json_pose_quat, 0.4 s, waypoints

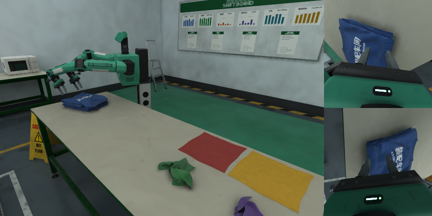R 539 -102 930, -37 33 -87, -65 58 50, 47. L 666 44 932, -38 33 -87, 65 -57 -50, 50. Base. Camera 382 1953 1459, -32 -87 -37, -94 35 0
{"right": {"position": [0.539, -0.102, 0.930], "rotation": [0.107, 0.396, -0.881, -0.236], "gripper": 0.047}, "left": {"position": [0.666, 0.044, 0.932], "rotation": [0.236, -0.881, -0.396, 0.107], "gripper": 0.050}, "base": [0.000, 0.000, 0.000]}

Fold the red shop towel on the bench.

{"right": {"position": [0.539, -0.102, 0.948], "rotation": [0.091, 0.399, -0.891, -0.196], "gripper": 0.050}, "left": {"position": [0.667, 0.044, 0.950], "rotation": [0.197, -0.889, -0.403, 0.094]}}
